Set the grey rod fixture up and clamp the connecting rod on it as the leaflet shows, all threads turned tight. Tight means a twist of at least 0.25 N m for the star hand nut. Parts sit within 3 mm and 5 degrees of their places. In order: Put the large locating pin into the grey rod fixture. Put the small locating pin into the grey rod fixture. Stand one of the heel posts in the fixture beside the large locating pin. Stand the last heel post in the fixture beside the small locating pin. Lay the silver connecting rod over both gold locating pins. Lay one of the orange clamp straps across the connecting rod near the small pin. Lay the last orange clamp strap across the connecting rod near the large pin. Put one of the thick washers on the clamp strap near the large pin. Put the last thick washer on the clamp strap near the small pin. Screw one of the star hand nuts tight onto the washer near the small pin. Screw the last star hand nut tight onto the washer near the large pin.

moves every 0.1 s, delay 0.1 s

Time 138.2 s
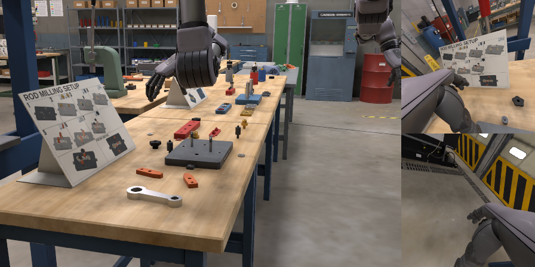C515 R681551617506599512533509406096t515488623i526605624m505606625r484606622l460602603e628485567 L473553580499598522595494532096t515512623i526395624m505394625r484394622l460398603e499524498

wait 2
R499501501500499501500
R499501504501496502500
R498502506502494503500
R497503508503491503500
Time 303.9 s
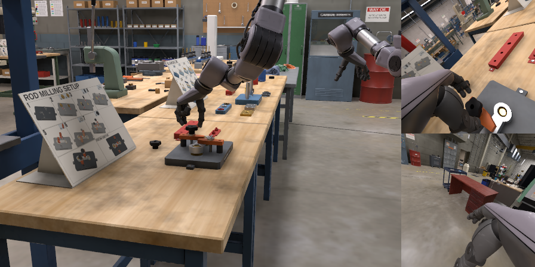C515 R659551689497594534596493527096t515488623i526605624m505606625r484606622l460602603e671528592 L492583604501600501589499454054t515487625i524419625m505419625r489459566l473462559e540513516

L500502501499460501500
L501505501499468500500
L501507501499476500500
L500507500499484500500
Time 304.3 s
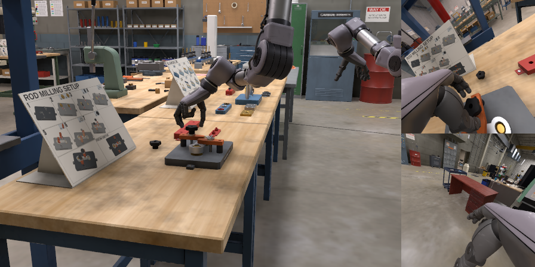C515 R659551689497594534596493527096t515488623i526605624m505606625r484606622l460602603e671528592 L492584604500600501600500506054t515487625i524419625m505419625r489459566l473462559e550522530

L500507500500492500500t500498500i500502501m500502500
L500505499500497500500t500495500i500505501m500505500
Lm500505500
Lt500495500i500505500m500505500
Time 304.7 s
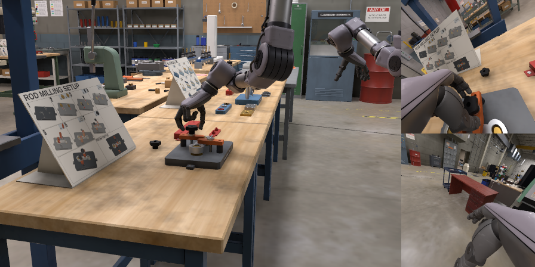C515 R659551689497594534596493527096t515488623i526605624m505606625r484606622l460602603e671528592 L492586604500600501598500517048t515485625i523422626m505422625r489459566l473462559e551523535

Lt500495500i499506500m500505500
Li499506500m500505500
Lt500501500i500503500m500501500
Lt501485497i499507498m500507498r500500499l500500499
Lt502470491i499514496m500513495r500500497l500500497
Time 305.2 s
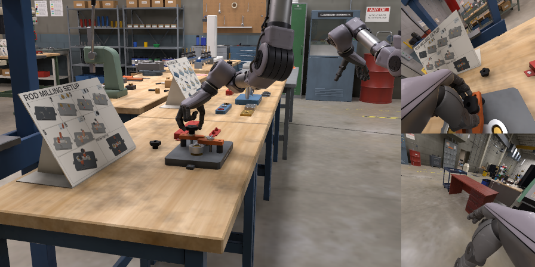C515 R658551689497594534596493527096t515488623i526605624m505606625r484606622l460602603e671528592 L492586604500600500598500517041t515483625i523427626m505426626r489459566l473462559e551523535

Lt504459485i498520494m500519493
L500500500500501500500t504461486r500500497
L500500500500510500500t504461485i498521494m500520492r500500497l500500498
L500500500500522500500l500500498
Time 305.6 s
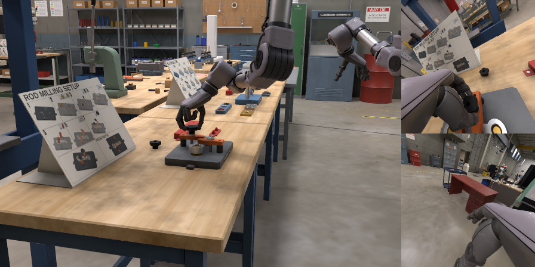C515 R659551689497594534596493527096t515488623i526605624m505606625r484606622l460602603e671528592 L492586604500600501599500514037t515479624i523428625m505427625r489459562l473462556e552523535

L500500500500533500500r500500497l500500498
L500500500500541500500l500499498
L500500499500543500500m500520493r500499497l500499498
L500500499501544500500
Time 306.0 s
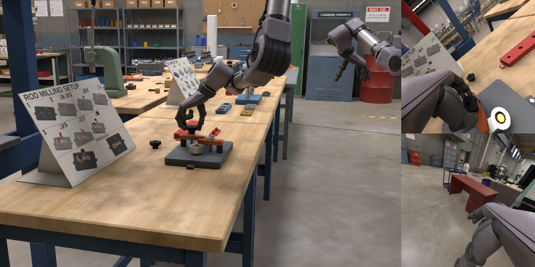C515 R659551689497594534596493527096t515488623i526605624m505606625r484606622l460602603e671528592 L492586604500600500593500464036t515479624i523428625m505427625r488459559l473462554e548519524

L500500500501545500500r500499498l500499498
L500500500500545500500
L500500500500545500500r500499499
L499500500501544500500
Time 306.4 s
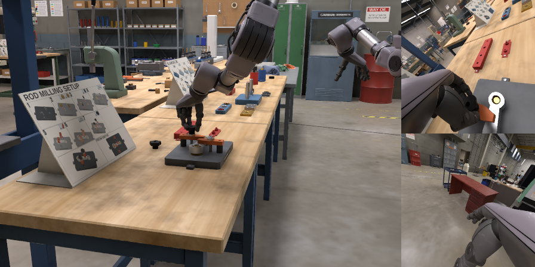C515 R659551689497594534596493527096t515488623i526605624m505606625r484606622l460602603e671528592 L493586604500600499552499414035t519478624i523429625m505428625r488458557l472461552e534509513

L499500499501543499500t498462486r500499499l500499499
L499500499500541499500
L499500499500536500500t493463486
L500500499500530500500
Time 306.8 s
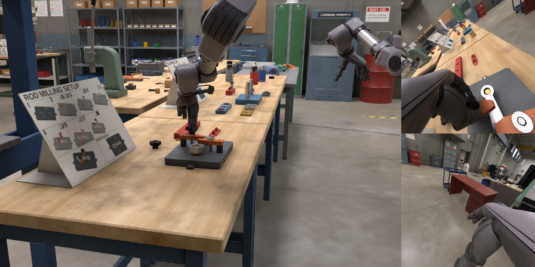C515 R659551689497594534596493527096t515488623i526605624m505606625r484606622l460602603e671528592 L492586603500600500494500400034t525477624i523429625m505429625r488457556l472460551e516498513

L500500500500520500500t489463486
L499500500500510499500
L494499501t498464486i499516495
hold
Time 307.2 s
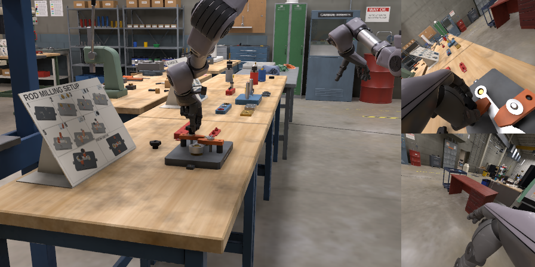C515 R659551689497594534596493527096t515488623i526605624m505606625r484606622l460602603e671528592 L494587603501600500472500404030t521476624i522433624m505428625r488457556l472460551e508494517

hold
hold
Lt498478493i499509497m500512496
Lt499496500i500502500m500502500
Lt500501500i500499500m500499500
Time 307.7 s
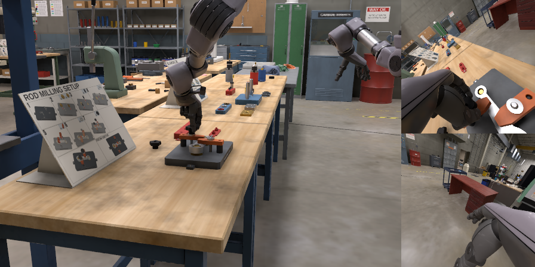C515 R659551689497594534596493527096t515488623i526605624m505606625r484606622l460602603e671528592 L494587603501600500471500404030t523475624i522433625m505428625r488457556l472460551e508494517

hold
L496499501t498500500
Lt498500500i500501500m500499500
Lt497503500i500498500m500496500
Lt494508500i501493500m500492500r500502504l500502503
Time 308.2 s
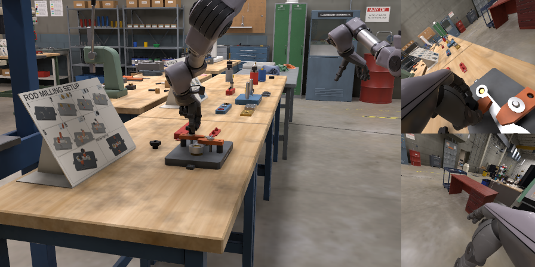C515 R659551689497594534596493527096t515488623i526605624m505606625r484606622l460602603e671528592 L493586603501600500471500404037t525479624i523429625m505426625r488457556l472460551e508494517

Lt491511500i501489500m500492500r500503506l501503505
Lt490509500i501490500m500496500r500502508l501502506
Lt495503500i500496500l500501505
Lt499499500m500501500r500500504l500500504
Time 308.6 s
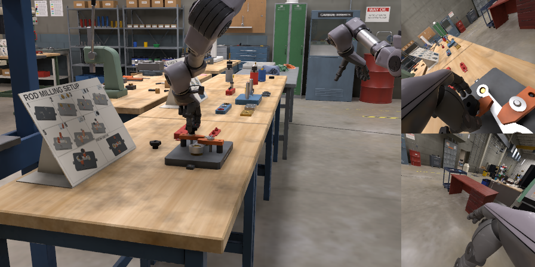C515 R658551689497594534596493527096t515488623i526605624m505606625r484606622l460602603e671528592 L493586603501600500471500404056t516489624i524419625m505418625r489460562l473463555e507494517

hold
Lt501498500i500501500
Lr500500501
L500499500
L500498500
L499494500
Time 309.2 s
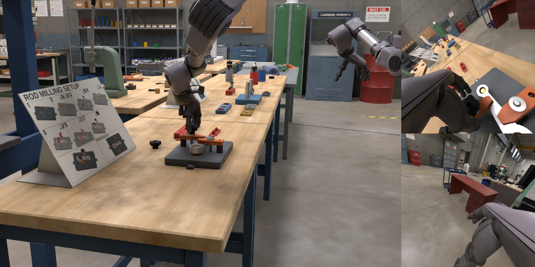C515 R659551689497594534596493527096t515488623i526605624m505606625r484606622l460602603e671528592 L493586603501600500471500404054t515487624i524419625m505419625r489460566l473463559e507494517

L498490500501500502500
L494487502503498504500
L487489506505495506500
L476496511506492508500
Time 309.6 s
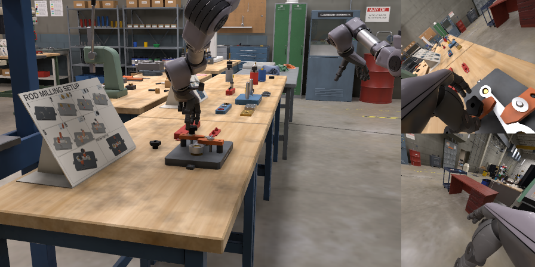C515 R659551689497594534596493527096t515488623i526605624m505606625r484606622l460602603e671528592 L491582604498600502472501404054t515487624i524419625m505419625r489460566l473463559e505490516

L467506515506489508500
L462513518504488504500
L460517519502488501500
L461520518500489498500
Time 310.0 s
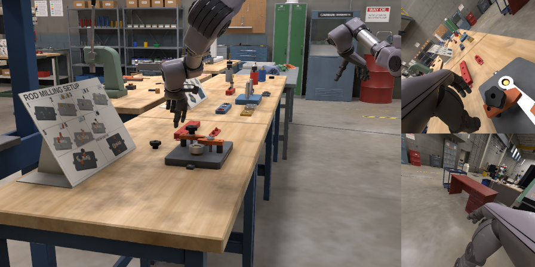C515 R659551689497594534596493527096t515488623i526605624m505606625r484606622l460602603e671528592 L478584610488599508486506401054t515487624i524419625m505419625r489460566l473463559e507495519

L465522516498490496500
L470520514496492494500
L477517511496494493500
L485513507497497494500
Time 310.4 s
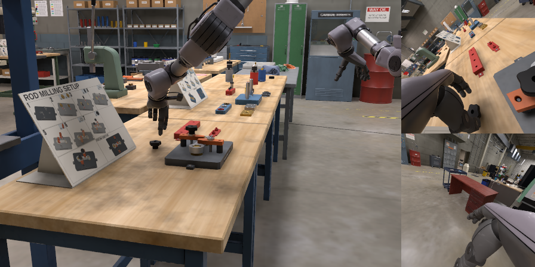C515 R659551689497594534596493527096t515488623i526605624m505606625r484606622l460602603e671528592 L462593616494600504501504400054t515487624i524419625m505419625r489460566l473463559e508505535

L491510504497498496500
L495507503
L497505501
L498502500500500500500
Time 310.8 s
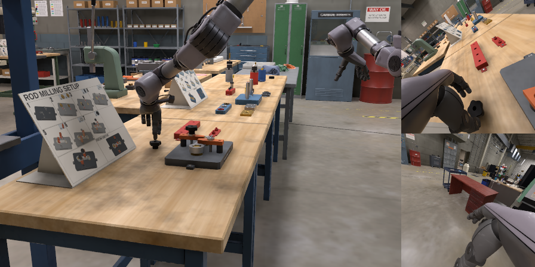C515 R659551689497594534596493527096t515488623i526605624m505606625r484606622l460602603e671528592 L458597618500600500505500400054t515487624i524419625m505419625r489460566l473463559e507507546

hold
hold
hold
hold
L500505501
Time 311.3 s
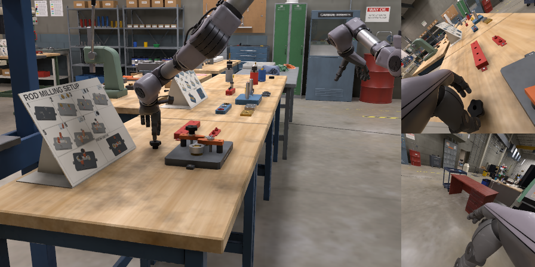C515 R659551689497594534596493527096t515488623i526605624m505606625r484606622l460602603e671528592 L457598618500600500505500400054t515487624i524419625m505419625r489460566l473463559e507508547

L500510501
L501513502
L500513501
L500511501
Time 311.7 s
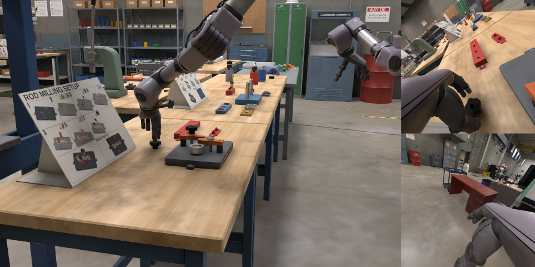C515 R659551689497594534596493527096t515488623i526605624m505606625r484606622l460602603e671528592 L457602619500600500505500400054t515487624i524419625m505419625r489460566l473463559e508509550

L500507500
L500504499
hold
hold
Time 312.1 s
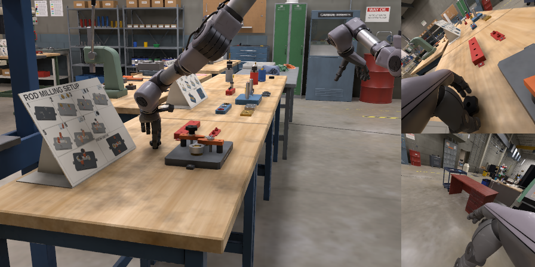C515 R658551689497594534596493527096t515488623i526605624m505606625r484606622l460602603e671528592 L457605619500600500505500400054t515487624i524419625m505419625r489460566l473463559e508510554

hold
Lt500498500i500502500m500502500
Lt500495500i500505500m500505500
Lm500505500
Lt500496500i500505500m500505500
Lt500496500i500505500m500505500
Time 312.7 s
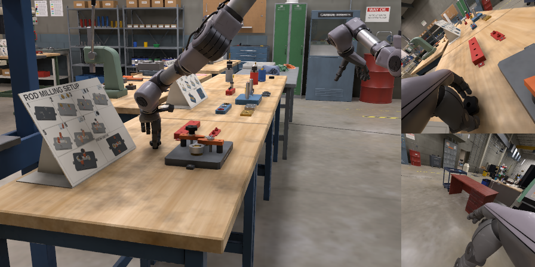C515 R659551689497594534596493527096t515488623i526605624m505606625r484606622l460602603e671528592 L457605619500600500505500400046t515484624i523423625m505423625r489460566l473463559e508510554

Lt500501500i500505500m500505500
Li500505500m500505500
Lt500494499i500502500m500503499
Lt501479496i500506498m500506497r500500497l500500498
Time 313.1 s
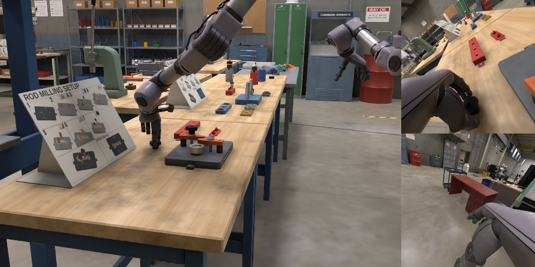C515 R659551689497594534596493527096t515488623i526605624m505606625r484606622l460602603e671528592 L457605619500600500505500400042t515484625i523427625m505427626r489460566l473463559e508510554

Lt502468492i499511497m500511496
L500499500t503468491i499514497m500514495r500500497l500500497
L499494501t503469491i499516497m500516495r500500497
L499487500i499516496m500517494l500500498
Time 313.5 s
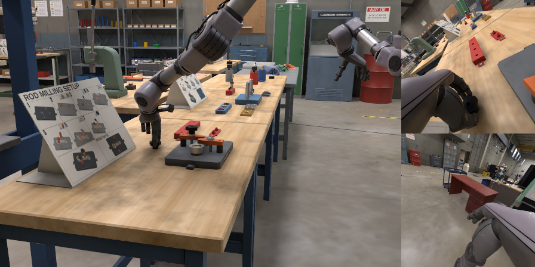C515 R659551689497594534596493527096t515488623i526605624m505606625r484606622l460602603e671528592 L457605619500600500505500400038t515480624i523427625m505427625r489460563l473462557e508510554

L502477498500499500500r500500497l500500498
L506469496500497500500t503472492i499514496m500515495r500500497l500500498
L513464491500492500500t503470491i499514496m500515495l500499498
L520463488500488500500t503469490i499515496m500516494r500499497l500499498
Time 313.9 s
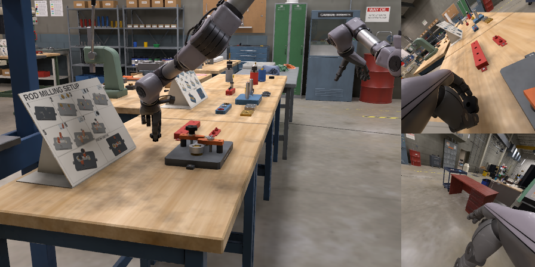C515 R659551689497594534596493527096t515488623i526605624m505606625r484606622l460602603e671528592 L458596618500600500507500400037t515480624i523428625m505427625r489460560l473462554e507507543

L526469485500486500500l500499498
L528476484500484500500m500516495l500499498
L531480482501482499500r500499499
L533484480501481499500
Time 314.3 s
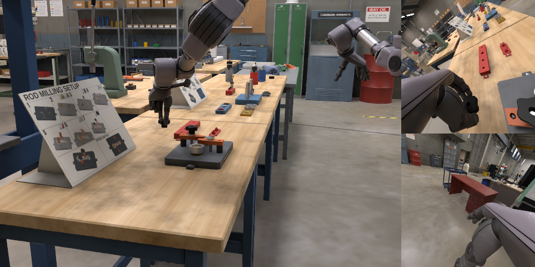C515 R658551689497594534596494527096t515488623i526605624m505606625r484606622l460602603e671528592 L469582612499600499527499404037t515480624i523428625m505427625r488459557l473461552e508499523

L536487478500480500500
L537490478500479500500
L537493477501478500500
L537496476501478500500
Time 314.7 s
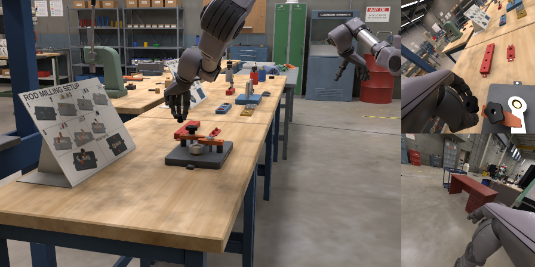C515 R659551689497594534596493527096t515488623i526605624m505606625r484606622l460602603e671528592 L484575603500600500554500416037t515480624i523428625m505427625r488458556l472461551e517496510

L538499476500478500500
L537502477500478500500
L534506479500480499500
L527510483499484499500
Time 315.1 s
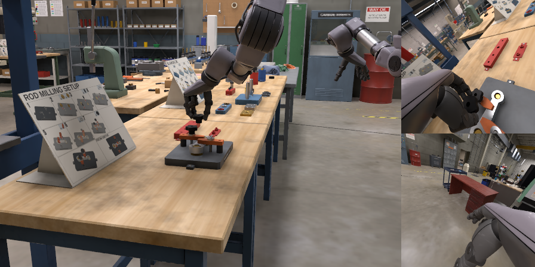C515 R659551689497594534596493527096t515488623i526605624m505606625r484606622l460602603e671528592 L501574593499600501579501439037t515480624i523428625m505427625r488458556l472461551e542503502

L516513490499490500500
L507516496500496500500
L502513499
L501508500
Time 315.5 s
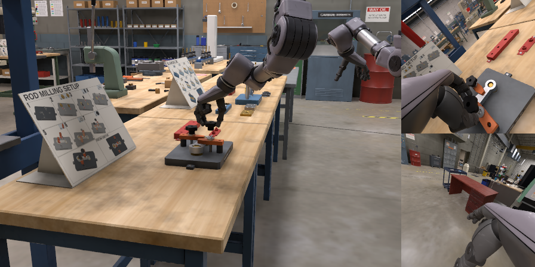C515 R659551689497594534596493527096t515488623i526605624m505606625r484606622l460602603e671528592 L509580589499600500588501453037t515480624i523428625m505427625r488458556l472461551e558507504

L500503500
hold
hold
hold
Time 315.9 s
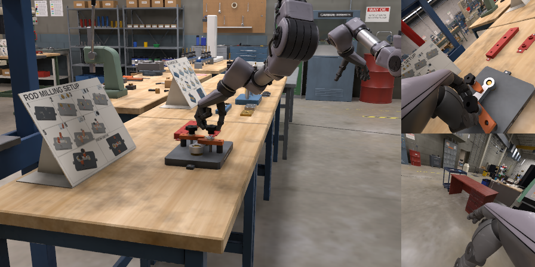C515 R659551689497594534596493527096t515488623i526605624m505606625r484606622l460602603e671528592 L509582589500600500588500453037t515480624i523428625m505427625r488458556l472461551e559507504

hold
L499502500
L499505499499500501500
L499506499
L500506500500502500500
L500503500500511500500
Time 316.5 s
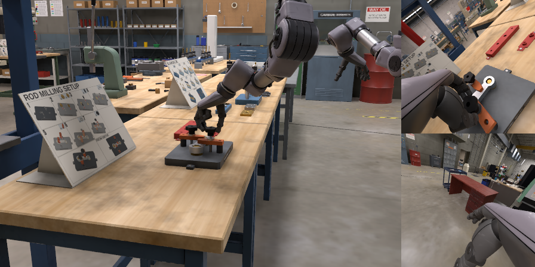C515 R659551689497594534596493527096t515488623i526605624m505606625r484606622l460602603e671528592 L509584588499600499588501453037t515480624i523428625m505427625r488458556l472461551e559508505

L500501499500521500500
L500501499500532500500
L500501499500539500500
L500501498500542500500
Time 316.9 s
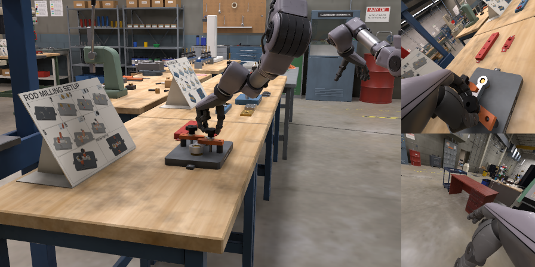C515 R659551689497594534596493527096t515488623i526605624m505606625r484606622l460602603e671528592 L509585588499600500570501429037t516480624i523428625m505428625r488458556l472461551e552504501

L500501498500543500500
L500501498500542500500
L499501498500541499500
L499501498499541499500
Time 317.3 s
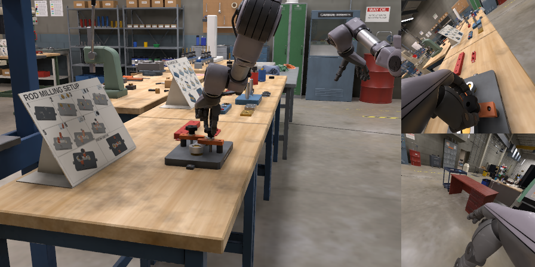C515 R659551689497594534596493527096t515488623i526605624m505606625r484606622l460602603e671528592 L509585588498600501522501402037t516480624i523428625m505427625r488458556l472461551e532494498

L499501498499541500500
L499501498499536500500
L499501499499529499500
L499498499500518499500
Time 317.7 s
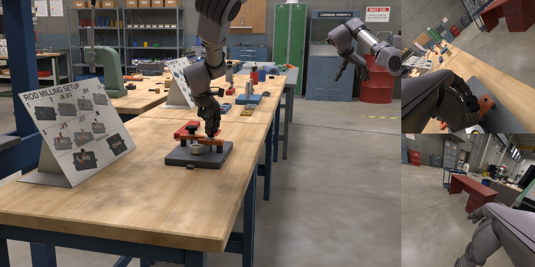C515 R659551689497594534596493527096t515488623i526605624m505606625r484606622l460602603e671528592 L509585588498600501458500409037t516479624i523428625m505427625r488458556l472461551e510485505

L500496499500507499500
L500496499
L500496500
hold
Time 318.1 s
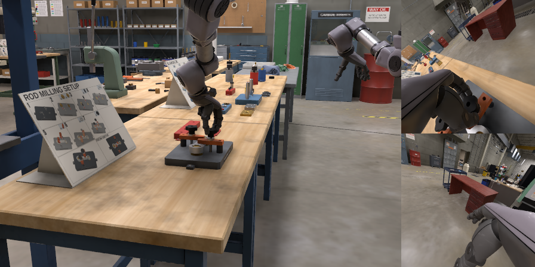C515 R659551689497594534596493527096t515488623i526605624m505606625r484606622l460602603e671528592 L509585588499600501444501417037t516479624i523428625m505427626r488458556l472461551e505482509

hold
L501498505499500500500t501482496i499510498m500511496l500499500
L502499511t500497500i500502500m500502500l500499500
L498499520t500499500i500499500m500499500l500501500
L495499528500500500500t500497499i500497500m500496501l500501500
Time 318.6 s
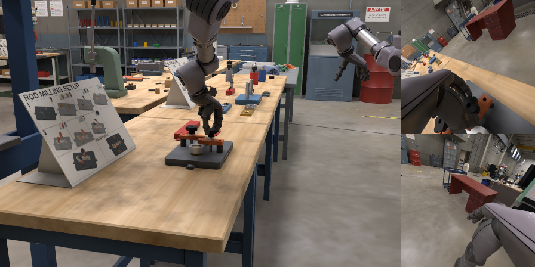C515 R658551688497594534596493527096t515488623i526605624m505606625r484606622l460602603e671528592 L510585589500600500444500417039t516483625i523430625m505429625r488458556l472460551e507485509

L504500530t499493499i500496500
L517500524t501491499i500497500m500497500
L526501509t504493499i500495500m500495500
L527501493t506499500i501492500m500493499r500501504l500501503
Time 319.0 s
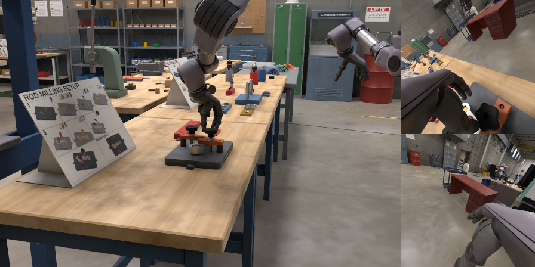C515 R658551689497594534596493527096t515488623i526605624m505606625r484606622l460602603e671528592 L511584600500600500443500418047t511487624i523426625m505426626r488458556l473461551e512495513

L519502479t507504501r500502506l500501505
L507502471t506509502i500497501r500502507l500500506
L490502472t504512501r500501506l500500505
L478502481t499515501
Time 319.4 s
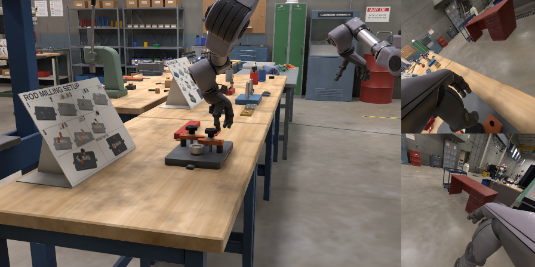C515 R659551689497594534596493527096t515488623i526605624m505606625r484606622l460602603e671528592 L519584597500600500444500417043t517477623i524419625m505419625r489460561l473462555e517494508

L472502497t495515501l500501502
L475501512t495510500i500500499r500500501
L487500523t494504500
L501500526t494498500
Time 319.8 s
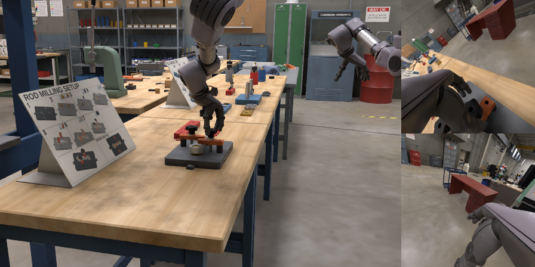C515 R658551689497594534596493527096t515488623i526605624m505606625r484606622l460602603e671528592 L510585592500600500444500417061t519495624i524420626m505419625r489460565l473462559e508488510

L516500520t495493500
L525500511t498490500
L527501495t504487501
L523501480t510488501
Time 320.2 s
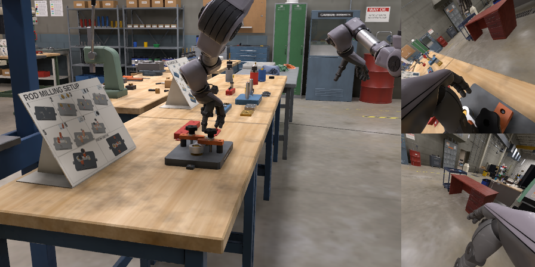C515 R658551689497594534596493527096t515488623i526605624m505606625r484606622l460602603e671528592 L513585600499600500443500418063t505497623i524419625m505419625r489460566l473463559e515498513

L510502469t515494502
L494503468t513506502
L478503480t507513502
L470502494t500518502
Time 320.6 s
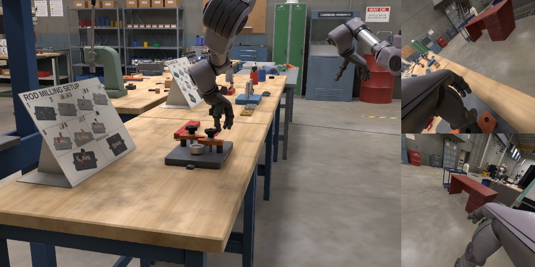C515 R659551689497594534596493527096t515488623i526605624m505606625r484606622l460602603e671528592 L518585592500600500444500417037t519471623i524419625m505419625r489460566l473463559e515492507

L473502511t496519501
L483500525t489511500
L502500528t490502500
L516500522t494495500
